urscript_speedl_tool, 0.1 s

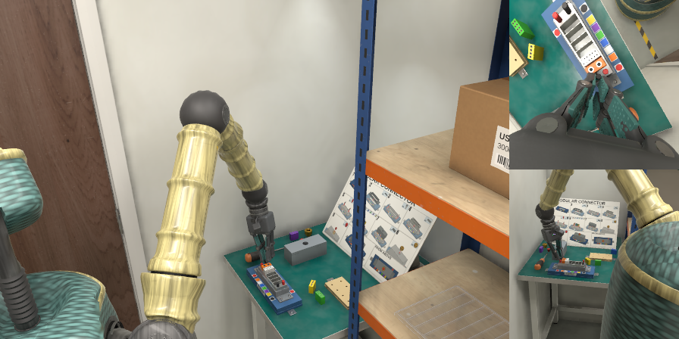R -9 923 1276, 13 97 -22, -89 21 40, 8. Camera 1009, -2 43 90, 100 6 0

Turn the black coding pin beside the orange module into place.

speedl(in_tool([-0.008, -0.003, 0.002, -0.23, 0.20, -0.08]), a=5)
rq_move(236)
